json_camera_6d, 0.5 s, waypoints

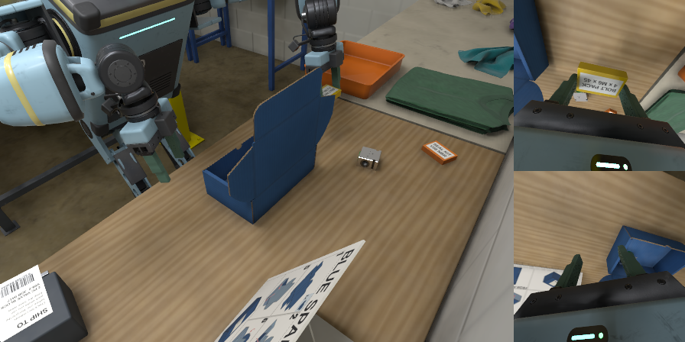R -175 -14 664, 24 75 62, 20 -66 72, 66. L 198 -219 909, 20 81 55, 68 -52 52, 74. Base. Camera 595, -4 -74 -68
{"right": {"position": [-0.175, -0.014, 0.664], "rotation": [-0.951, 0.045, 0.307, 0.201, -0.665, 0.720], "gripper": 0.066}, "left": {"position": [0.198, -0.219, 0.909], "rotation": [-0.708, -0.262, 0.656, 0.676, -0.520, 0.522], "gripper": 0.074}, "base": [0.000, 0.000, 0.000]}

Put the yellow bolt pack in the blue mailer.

{"right": {"position": [-0.175, -0.014, 0.664], "rotation": [-0.951, 0.045, 0.307, 0.201, -0.664, 0.720], "gripper": 0.066}, "left": {"position": [0.064, -0.107, 0.805], "rotation": [-0.731, -0.291, 0.617, 0.660, -0.530, 0.532], "gripper": 0.067}, "base": [0.000, 0.000, 0.000]}
